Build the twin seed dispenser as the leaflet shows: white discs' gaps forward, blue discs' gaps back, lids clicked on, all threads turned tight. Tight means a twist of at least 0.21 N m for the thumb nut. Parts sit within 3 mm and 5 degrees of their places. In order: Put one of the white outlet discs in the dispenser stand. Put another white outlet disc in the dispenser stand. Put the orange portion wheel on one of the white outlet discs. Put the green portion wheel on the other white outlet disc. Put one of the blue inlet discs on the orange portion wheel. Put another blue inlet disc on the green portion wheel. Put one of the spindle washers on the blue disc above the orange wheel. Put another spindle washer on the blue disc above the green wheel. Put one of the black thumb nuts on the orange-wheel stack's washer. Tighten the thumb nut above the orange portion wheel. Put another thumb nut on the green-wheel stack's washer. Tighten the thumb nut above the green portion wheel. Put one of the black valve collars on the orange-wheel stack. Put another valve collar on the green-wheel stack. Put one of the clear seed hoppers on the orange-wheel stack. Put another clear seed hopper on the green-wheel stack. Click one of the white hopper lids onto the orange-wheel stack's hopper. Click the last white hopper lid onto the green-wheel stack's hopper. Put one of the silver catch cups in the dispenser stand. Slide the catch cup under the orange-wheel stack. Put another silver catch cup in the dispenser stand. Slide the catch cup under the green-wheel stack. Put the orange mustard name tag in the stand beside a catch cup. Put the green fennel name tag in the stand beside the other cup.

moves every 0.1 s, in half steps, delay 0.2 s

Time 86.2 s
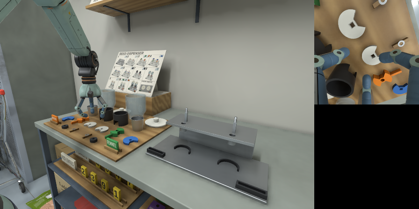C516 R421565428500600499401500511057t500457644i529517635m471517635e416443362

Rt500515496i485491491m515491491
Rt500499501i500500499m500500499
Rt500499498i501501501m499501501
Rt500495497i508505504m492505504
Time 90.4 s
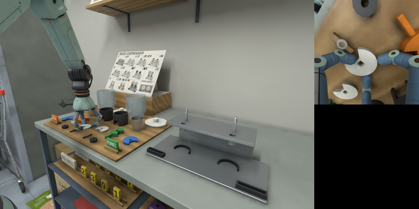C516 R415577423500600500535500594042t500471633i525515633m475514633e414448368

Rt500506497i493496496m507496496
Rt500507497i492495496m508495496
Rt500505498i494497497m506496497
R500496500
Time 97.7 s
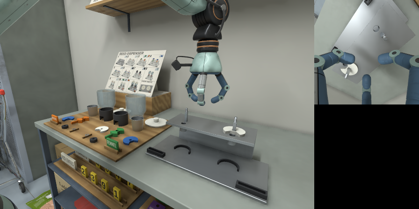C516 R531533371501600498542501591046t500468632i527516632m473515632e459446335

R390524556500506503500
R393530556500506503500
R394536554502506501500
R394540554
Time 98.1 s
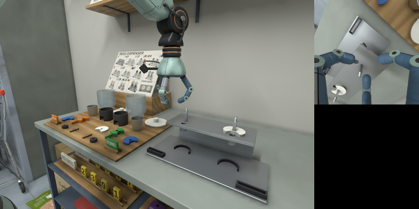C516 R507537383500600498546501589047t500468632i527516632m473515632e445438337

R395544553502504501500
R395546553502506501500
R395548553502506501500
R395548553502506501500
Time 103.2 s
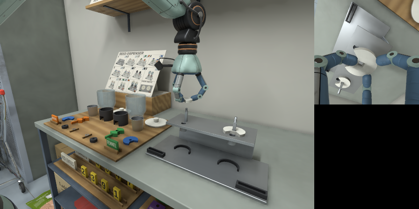C516 R522534380500600500557499582037t500473632i523514632m477514632e452443338

R503504500
hold
hold
hold
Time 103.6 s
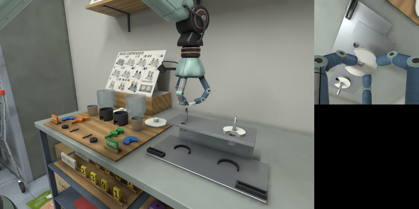C516 R524536380501600500557499582037t500473632i523514632m477514632e454444338

R501510498502500497500
R501520498504498498500
R501528498503498500500
R500534500
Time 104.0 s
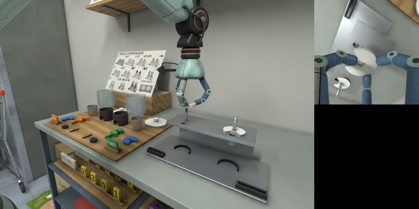C516 R524538380502600501557498582037t500473632i523514632m477514632e454444338

R500540500
R500542500
R500540500
R500538500
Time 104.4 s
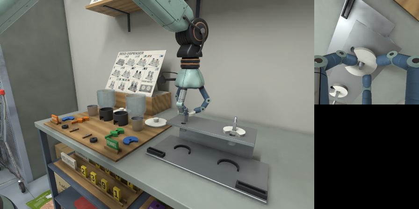C516 R525545380502600502556497583037t500473632i523514632m477514632e455445339

R500522500
R500508500
hold
hold
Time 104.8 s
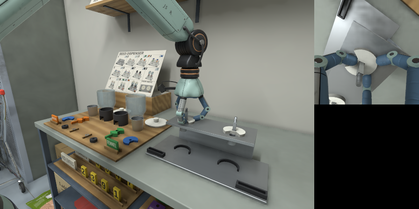C516 R525552380502600502556497583037t500473632i523514632m477514632e458448340

R500500500t500503499i496497498m504497498
Rt500500501i499500500m501500500
Rt500498500i502501500m498501500
Rt500498500
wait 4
R500486500
R500462500
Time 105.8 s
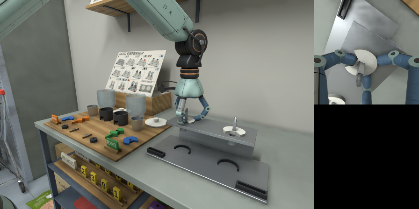C516 R524552380502600502556497583042t500471632i525515632m475515632e458448340

R487452507500498500500m499500500
R465462518500492500500
R439482536500486500500t500499500i501500500
R412500551498480499500i501500501
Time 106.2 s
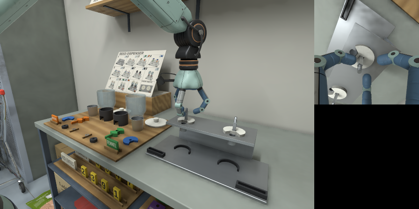C516 R522544381502600502555497584042t500471632i525515632m475515632e455445339

R395512560498476499500t500499501
R392514560499476502500
R391514562499476502500
R389516563499474502500
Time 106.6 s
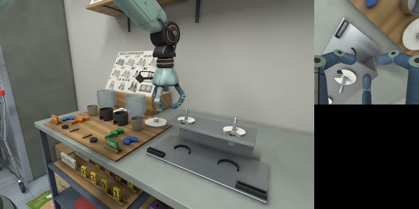C516 R503544392503600502541497591044t500470632i526515633m475515632e445440341

R389516560499474502500
R392514560500476503500
R391514562500476503500
R392516560500476503500
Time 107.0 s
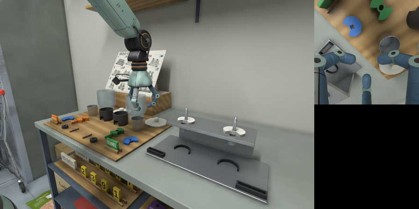C516 R479548405502600501524499597044t500470633i526515633m475515632e436438345

R392516560499476502500
R391516562499476502500
R391516562502476501500
R392516560502476501500
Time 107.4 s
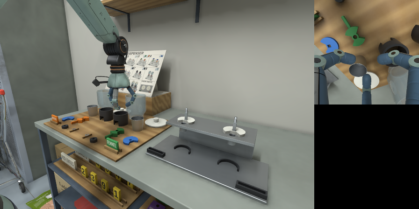C516 R455551418502600500506500600044t500470633i526515633m475515632e428438351

R392514560500476503500
R392514560500474503500
R391516562500474503500
R389516563499476502500
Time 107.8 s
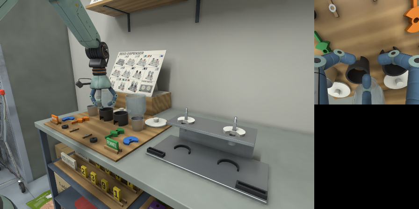C516 R431554431501600500487500599044t500470633i526515633m475515632e420442359

R401520555500478500500
R424530542502482501500
R452540526502490501500
R481546511502496501500
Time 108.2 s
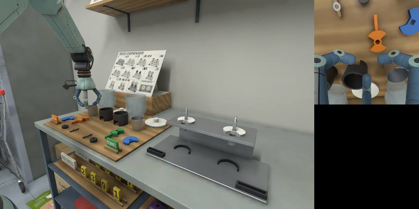C516 R409558443501600500470501595044t500470633i526515633m475515632e411449369

R498536503
R501518498
hold
hold
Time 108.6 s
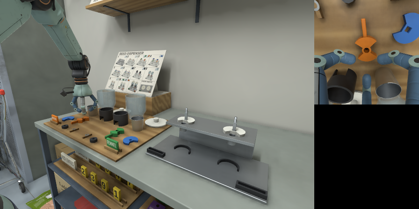C516 R405567446500600500467500594044t500470633i526515633m475515632e408455375

hold
R500520500t500503499i498499499m501499500
R500538500t500505498i495497497m504497498
R500544500t500502499i498499499m501499499
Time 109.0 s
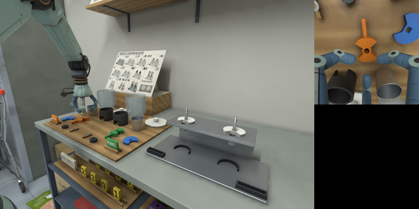C516 R405567445500600500467500594044t500470633i526515633m475515632e408455374

R500538500500502500500t500504499i496497498m504497498
R500524500t500500501i500500501m501500501
Rt500503499i496498499m504498499
R500500500t500499501i502501502m499501502
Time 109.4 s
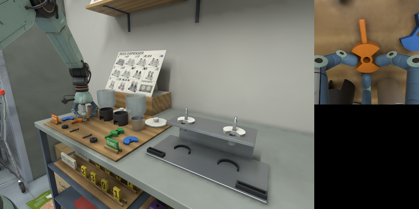C516 R405576445500600500468500595035t500474631i522512631m478513631e408459378

hold
Rt500504501i497498501m503498501
hold
Rt500505500i496498500
Rt500504500i496498500m504498500
Ri496498500m504498500
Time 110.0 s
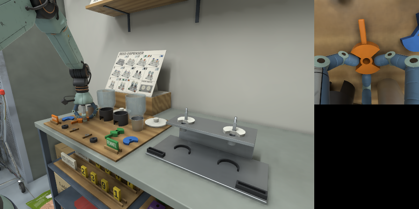C516 R405576445500600500468500595029t500478632i520511632m480511632e408459378

Rt500503500i498499500m504498500
Rt500500499i498499498m502499498
Rt500502497i494497496m505497496
Rt500505496i491495494m508495494
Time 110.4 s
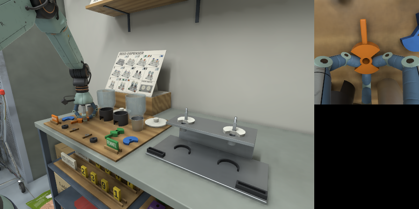C516 R405576445500600500468500595023t500481633i517510633m483510633e408459378

Rm508496495
hold
Rt500504498i493496496m507497497
R500494500
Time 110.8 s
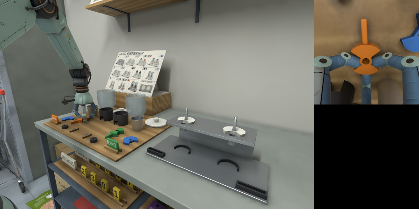C516 R405576445500600500468500595022t500481632i517509632m483509631e408459378

R504470498
R511442493
R533420480
R560412466
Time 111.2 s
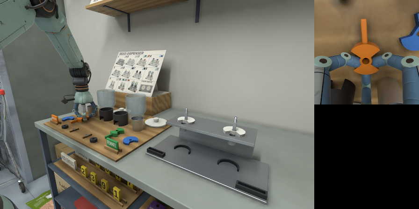C516 R405574445500600500468500595022t500481632i517509632m483509632e409458377

R583424453
R596440446t500505497i492496495m508497496
R602452441
R604462439
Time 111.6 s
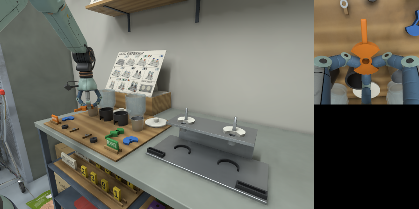C516 R417556439500600501468499595022t500481632i517509632m483509632e414446366

R607466439
R609468438
R609468438
R608470437
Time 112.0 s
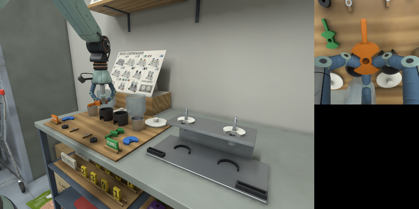C516 R439547426500600501468499595022t500481632i517509632m483509632e421438354

R604470439
R605470440
R609470438
R607470439
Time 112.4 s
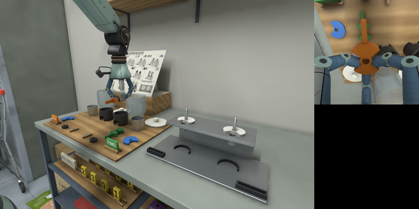C516 R463541412500600501468499595022t500481632i517509632m483509632e428435345

R607472439
R608474440
R609478438
R608482437498500499500
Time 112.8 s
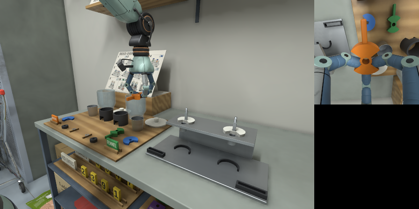C516 R486534399500600501468499595022t500481632i517509632m483509632e434434340

R608488437
R609490438
R611494437
R611498437498500499500
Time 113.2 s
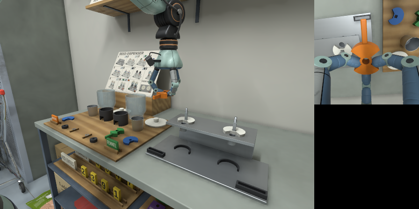C516 R510530385500600500467500595022t500481632i517509632m483509632e444438337

R611500437
R608502437
R607504439
R597510444
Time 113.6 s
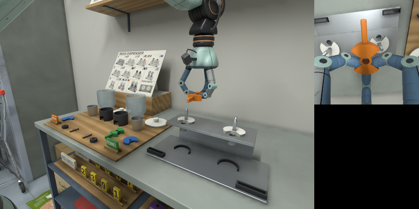C516 R534529371500600500467500594022t500481632i517509632m483509632e458446335

R566520461
R533526480
R512518494
R504510498
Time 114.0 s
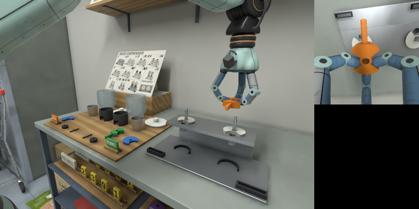C516 R554531360500600500467500594022t500481632i517509632m483509632e473459331

hold
hold
hold
hold
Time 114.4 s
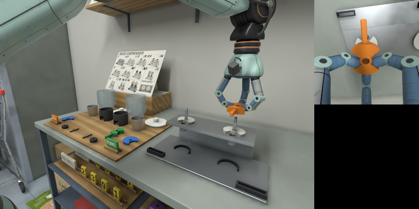C516 R556534359501600500467501594022t500481632i517509632m483509632e474460331

R500510500498492503500
R500522503496488505500
R500532503498492503500
R499536502500496503500
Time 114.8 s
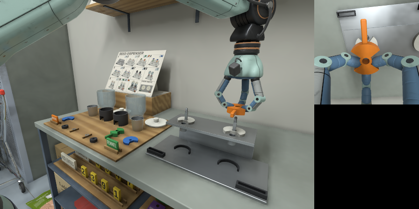C516 R556536359500600499464501593022t500481632i517509632m483509632e475461331

R498538499
R500538500500500500500
R500534500
R500530500
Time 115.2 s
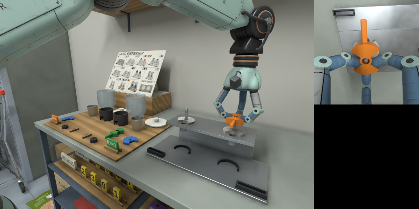C516 R556543359498600498461501592022t500481632i517509632m483509632e477464332

R500518500
hold
hold
Rt500503498i494496496m506497497
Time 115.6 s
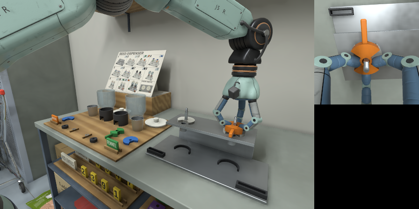C516 R556549359498600498461501592022t500481632i517509632m483509632e477466333

Rt500501499i498499499m502499499
Rt500499500i501501500m499501500
Rt500497500i503502500m497502500
Rt500495500i504503500m496503500
Rt500494500i506504500m494504500
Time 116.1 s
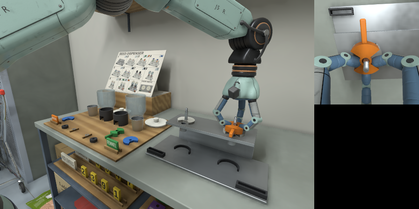C516 R556549359498600498461501592023t500480632i517509632m483509632e477466333

Ri504503500
Rt500498501m497502501
hold
hold
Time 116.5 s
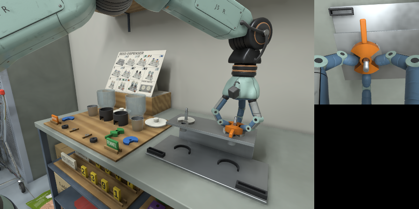C516 R556548359498600498461501592036t500474632i523513632m477513632e477466333

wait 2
R500494500
R499468502
R496438502
R480412510
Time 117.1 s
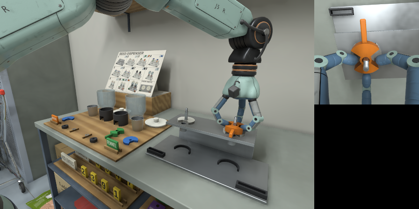C516 R556547359498600498461501592038t500473633i523513632m476514633e477466333

R461400520500498500500
R433416534
R407446547500496500500
R394478554500496500500
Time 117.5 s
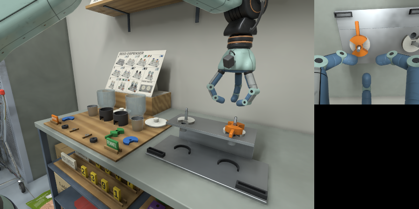C516 R550528362499600498461501592038t500473633i523513632m476514633e472458332

R389502558502494501500
R389522558502494501500
R390532556500496500500
R392540553500496500500
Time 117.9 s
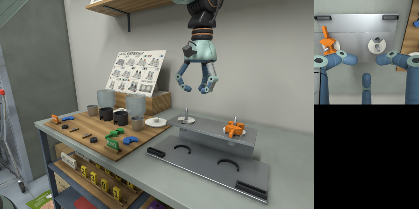C516 R526525374499600499457501590038t500473633i523513632m476514633e455443335

R395548553502494501500
R397554554
R398556552502496501500
R398560552502496501500
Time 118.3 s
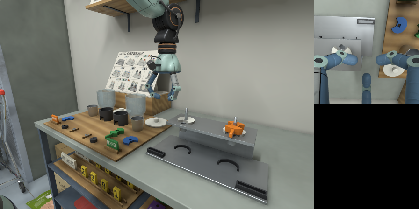C516 R503535385500600499454501589038t500473633i523513632m476514633e443437337

R402560550502496501500
R399562551500494500500
R399560551
R399562551502496501500
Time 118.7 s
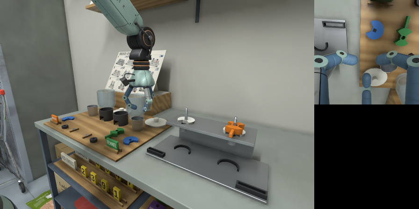C516 R481548397500600499452501588038t500473633i523513632m476514633e436436342

R407564547502496501500
R436560533
R462552519502498501500
R485530506
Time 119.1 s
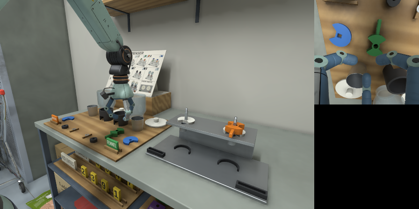C516 R460562407500600499449501586038t500473633i523513632m476514633e432439350

R496510502
hold
hold
R502518501
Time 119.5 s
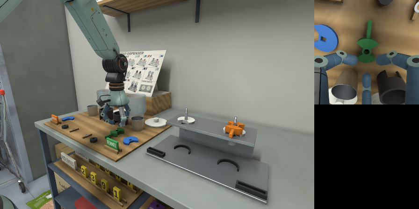C516 R457567409500600500449500586038t500473633i523513632m476514633e431442355

R500538503
R500546503
R502540501
R500522500
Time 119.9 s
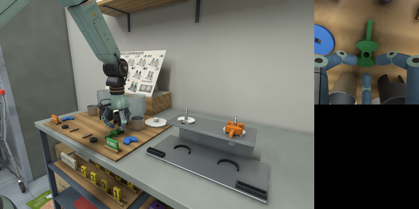C516 R457572409500600500449500586038t500473633i523513632m476514633e433444357

hold
R500500500
hold
R500500500t500506500i496498501m504497500
hold
